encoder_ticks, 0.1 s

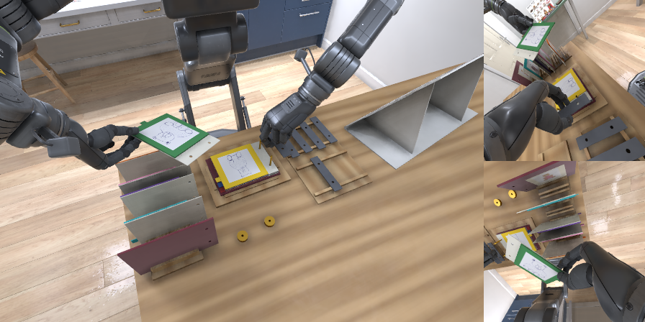R joints 80 46 -77 62 -69 105 -112, 467 -269 189, -62 70 -35, 22 -26 -94, 0, tips 16 40 124, 25 54 126, 7 54 124, -10 43 56, -22 42 51. L joints 86 34 -107 90 113 -39 -43, 465 53 72, 0 -2 -100, -10 99 -2, 20, tips 15 -30 124, 23 -65 125, 7 -64 125, -10 -40 61, -20 -37 57. Torso joints 324. Base. Camera 870 -165 556, -59 18 -79, 30 96 0
2963,2572,1170,2751,1263,3241,770,0,16,40,124,25,54,126,7,54,124,-10,43,56,-22,42,51,3030,2439,835,3074,3328,1607,1554,20,15,-30,124,23,-65,125,7,-64,125,-10,-40,61,-20,-37,57,324,0,0,2048

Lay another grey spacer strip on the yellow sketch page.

2962,2572,1170,2750,1263,3241,770,0,18,65,113,22,43,122,5,43,118,-11,42,56,-21,41,51,3024,2429,838,3069,3325,1611,1552,5,16,-40,121,23,-61,124,6,-58,123,-10,-40,61,-19,-37,57,324,0,0,2048
